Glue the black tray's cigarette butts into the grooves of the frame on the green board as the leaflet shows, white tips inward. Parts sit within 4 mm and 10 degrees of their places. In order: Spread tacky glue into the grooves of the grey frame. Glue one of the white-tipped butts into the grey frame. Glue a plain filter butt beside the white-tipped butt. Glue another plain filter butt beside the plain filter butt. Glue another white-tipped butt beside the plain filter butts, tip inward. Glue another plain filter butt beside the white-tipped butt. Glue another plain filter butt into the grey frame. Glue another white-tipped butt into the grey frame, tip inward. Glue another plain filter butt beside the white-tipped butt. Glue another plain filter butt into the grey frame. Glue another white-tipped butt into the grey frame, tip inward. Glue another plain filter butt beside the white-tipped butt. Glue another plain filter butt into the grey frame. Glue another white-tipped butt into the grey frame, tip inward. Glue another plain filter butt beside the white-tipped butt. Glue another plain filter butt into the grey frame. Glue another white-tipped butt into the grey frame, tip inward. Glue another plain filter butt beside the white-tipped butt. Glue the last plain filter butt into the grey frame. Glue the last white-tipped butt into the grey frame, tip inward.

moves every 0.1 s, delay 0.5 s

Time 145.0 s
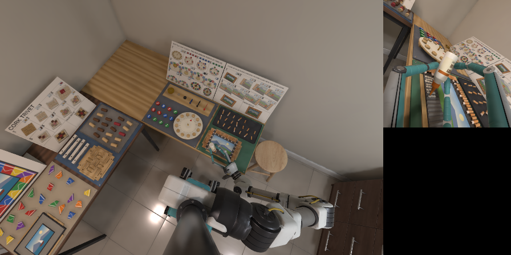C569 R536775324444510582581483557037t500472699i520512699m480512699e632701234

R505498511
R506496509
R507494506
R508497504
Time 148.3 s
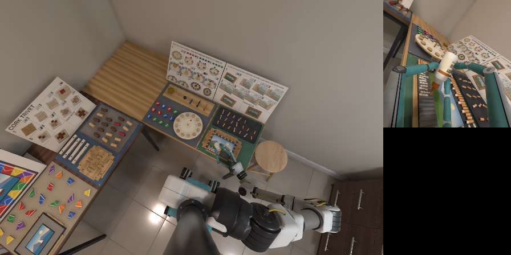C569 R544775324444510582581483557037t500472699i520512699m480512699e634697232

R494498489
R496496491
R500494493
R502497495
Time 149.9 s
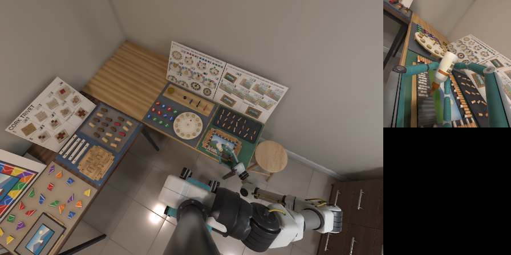C569 R547776324444510582581483557037t500472699i520512699m480512699e634696231

R493498488
R496496491
R500494493
R503497495
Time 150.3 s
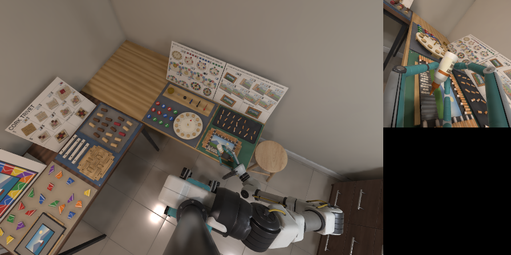C569 R548776321444510582581483557037t500472699i520512699m480512699e635695230

R504501497
R505503502
R505502507
R505500510
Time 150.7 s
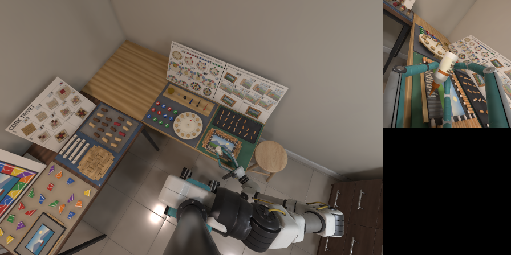C569 R547776318444510582581483557037t500472699i520512699m480512699e635696228

R505498511e502497507
R506495509
R507494506
R507497504
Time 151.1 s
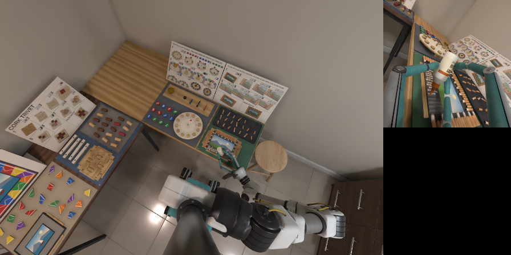C569 R548776317444510582581483557037t500472699i520512699m480512699e635695227

R506501501
R502503496
R496502489
R491500484
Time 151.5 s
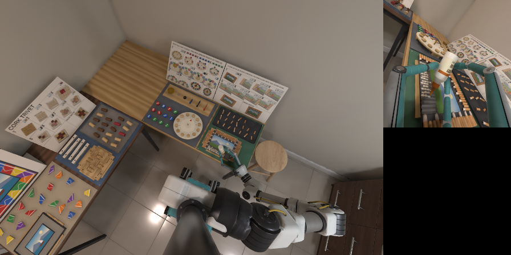C569 R551775321444510582581483557037t500472699i520512699m480512699e636694229

R490499482
R494496486
R498494491
R502497495
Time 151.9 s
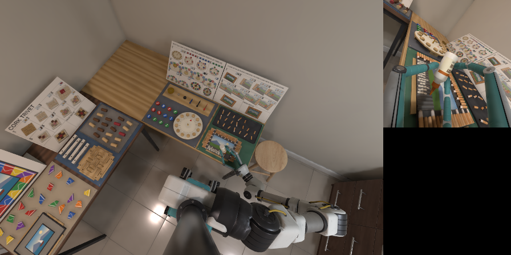C569 R553776321444510582581483557037t500472699i520512699m480512699e636693229

R504501497
R505503501
R505502506
R505500510
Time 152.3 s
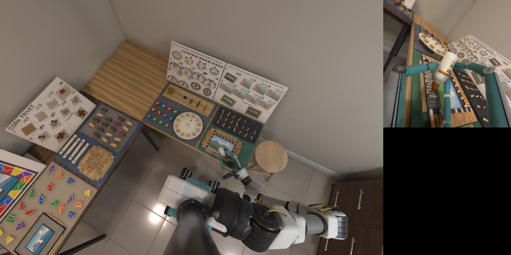C569 R551775316444510582581483557037t500472699i520512699m480512699e636694227

R505498511
R504496507
R504494502
R504497498
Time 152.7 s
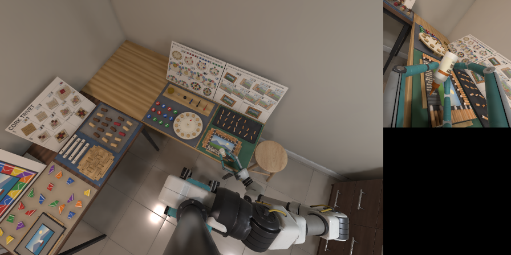C569 R552776315444510582581483557037t500472699i520512699m480512699e636693226

R504501496
R501502494
R497501491
R494500489e500499498
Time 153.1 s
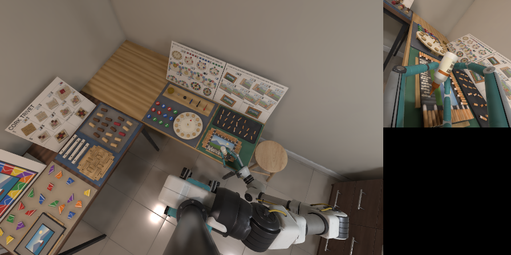C569 R554775318444510582581483557037t500472699i520512699m480512699e636693227

R493499488e500499498
R496496491
R500494494
R503497495
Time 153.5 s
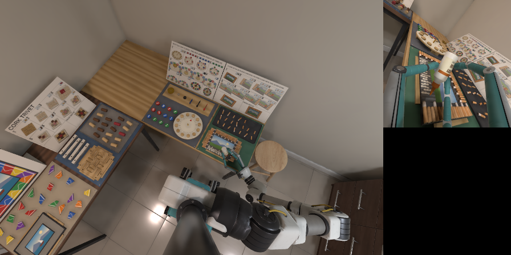C569 R555776317444510582581483557037t500472699i520512699m480512699e637692226

R504501497
R505502503
R507502510
R508500516
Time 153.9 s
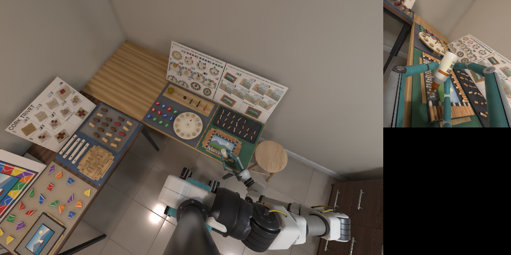C569 R554776314444510582581483557037t500472699i520512699m480512699e637692225

R508499517
R505496513
R502492506
R498486498
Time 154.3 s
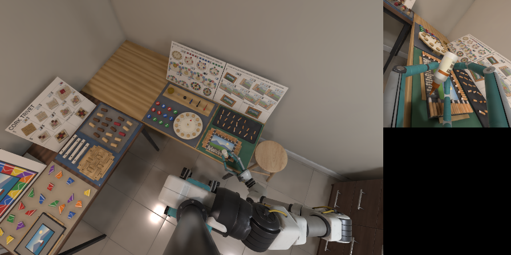C569 R556776313444510582581483557037t500472699i520512699m480512699e637691224

R495482493
R495484493
hold
hold
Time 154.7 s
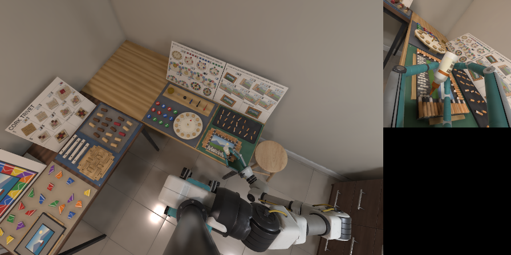C569 R558775318444510582580483557037t500472699i520512699m480512699e637691226

hold
hold
R499491499501500499500
R500483499502500496500
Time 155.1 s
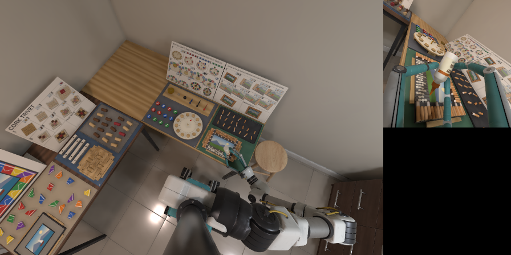C569 R558771317444510582581483557037t500472699i520512699m480512699e638688224

R504472498508499485500e507477484
R509467497515498472500
R514473496523497459500
R517483496527496450500
R519494495529495444500t500507498i498495498m501496499
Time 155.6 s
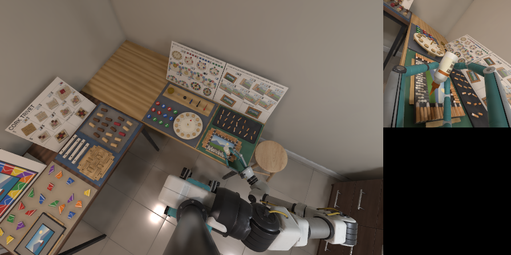C569 R558770317444510582581483557037t500472699i520512699m480512699e638687223

R520499495530495441500t500508498i497495498m501495499
R520502495530494441500
R520502495529493440500
R520503495527492440500i498494499e500490491
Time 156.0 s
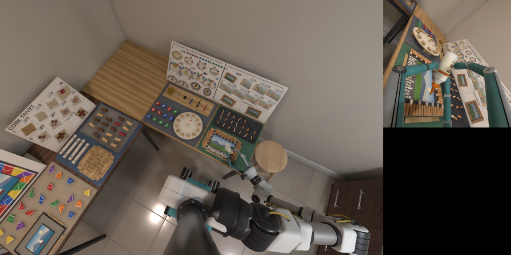C569 R561761316446513583572455554037t500472699i520512699m480512699e640679216

R519502496526491439500
R518502496525490439500
R518502496523490438500
R517503495522489438500
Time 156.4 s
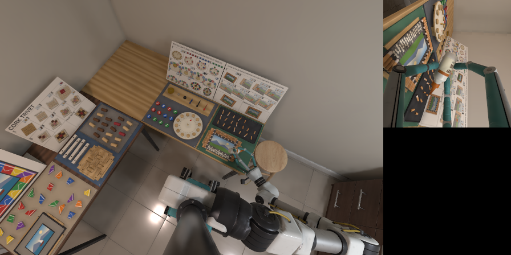C569 R568760315451518585523408532036t500472699i520512699m480511699e640675210

R517505496522489438500
R517512495521489439500
R517519496519490444500
R514529496514493459500
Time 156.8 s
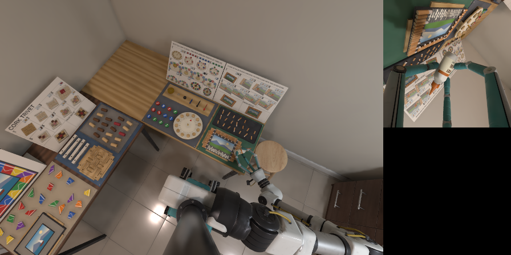C569 R575762314457523587456410501036t500472699i520512699m480511699e640672207

R509537498508496476500
R505538498e498526520
R501534499
R500525500
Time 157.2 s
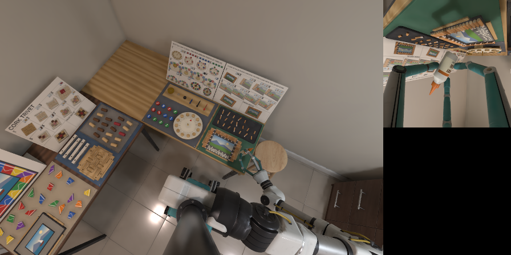C569 R582764313464528589410463476036t500472699i520512699m480511699e640670204

R499517499
R499509499
hold
R499500500500500499500
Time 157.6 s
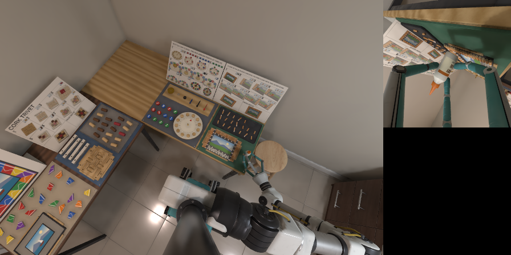C569 R586776312469529590406500467036t500472699i520512699m480511699e639677208

hold
hold
hold
Rt500504499i499497500m501498500
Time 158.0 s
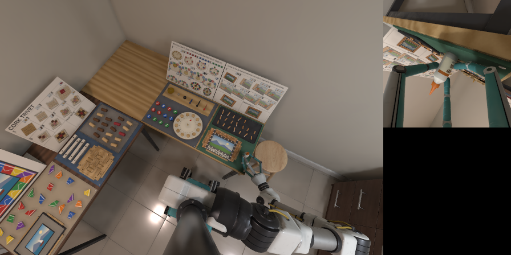C569 R587783312469529590406501467036t500472699i520512699m480511699e639681212

Rt500500499i500500501m500500501
Rt500499500i501500500m499500500
Rt500499500i502501499m498501499
Rt500498500m497501499
Rt500498500i503501500m497501500
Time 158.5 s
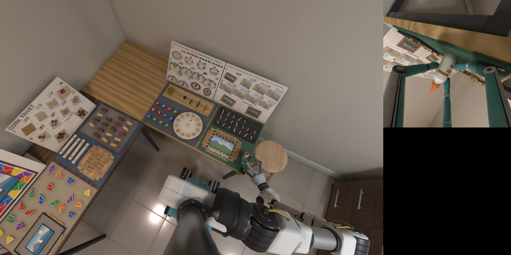C569 R587783312469529590406501467036t500472699i520512699m480511699e639682212

Rt500492500i510505501m491505501
Rt500494500i513506501
Rt500497500i514507501m493504500
Ri514507501m497502500
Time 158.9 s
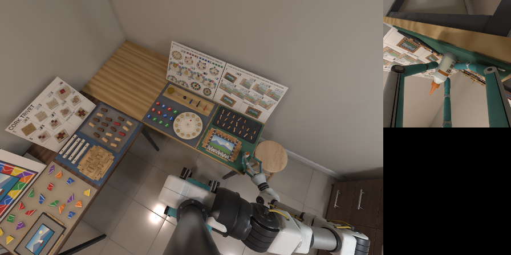C569 R587783312469529590406501467040t500470699i521513699m479512699e639682212

Ri515506501
Ri515506501e496505491
Ri516506501e494508486
Ri516506501e493508482
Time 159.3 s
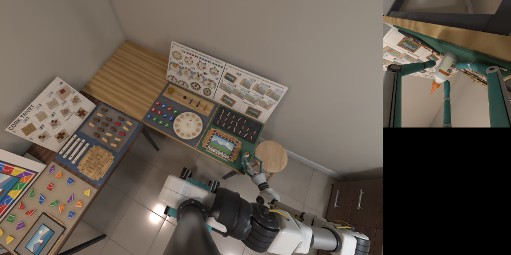C569 R587783312469529591406502467052t500464699i524515699m472516699e639681212

Ri517507501e492510482
Re492509481
Ri517507501e491510483
Ri518506500e491510484
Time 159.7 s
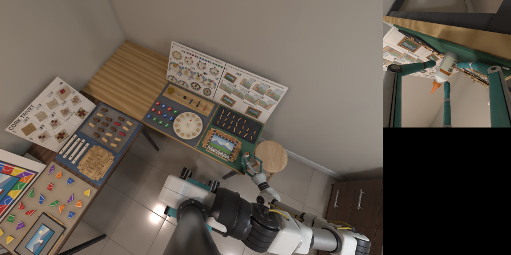C569 R587782312469529590406501467056t500464699i527517699m469518699e639681211

Re491510484
Ri518506500e490511484
R497504497e490511483
Ri519506500e489512483
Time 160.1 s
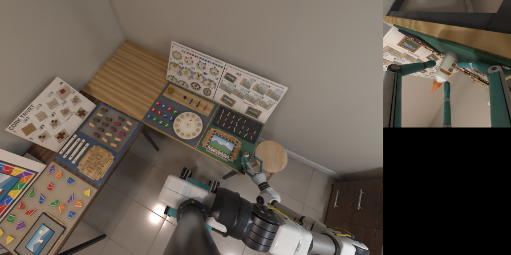C569 R587782313469529590406501467057t500464699i528517699m469518699e637683206

Re488512482
Ri519507501e487512482
Ri519507501e485513481
Ri519507501e484514481
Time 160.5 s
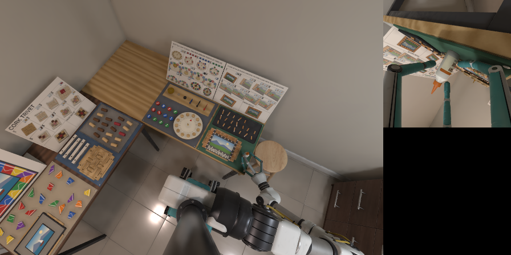C569 R587782313469529590406501467058t500464699i529518699m469518699e635686200

Ri519507500e483515480
Ri519507500e482515480
Re480517481
Re479516481
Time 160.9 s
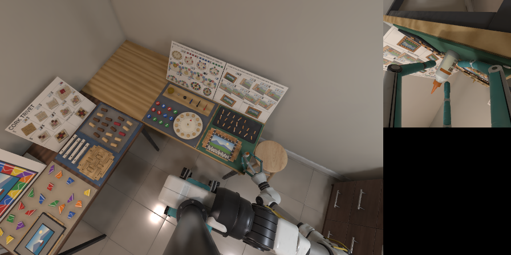C569 R587782313469529590406501467058t500464699i530518700m469518699e631688195

Re479516482
Ri519507500e479517484
R498505497501501500500e479516485
Re480515486
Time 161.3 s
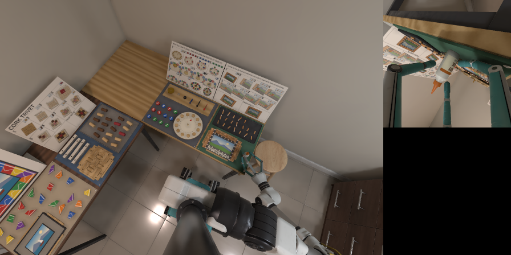C569 R587782313468529590406501467059t500464699i531518700m469518699e627692189

Re480515488
Re480515489
Re481514490
Re481514491
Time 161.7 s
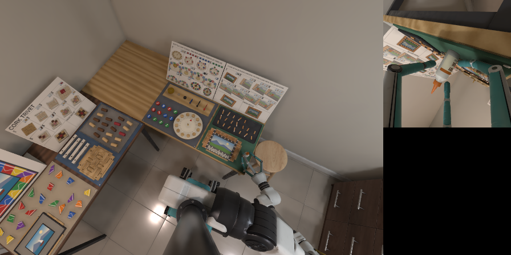C569 R587782313468529590406501467059t500464699i531518700m469518699e620697182

Re481514491
Re480514492
R497504497i520507499e483511493
R496502497e486508494
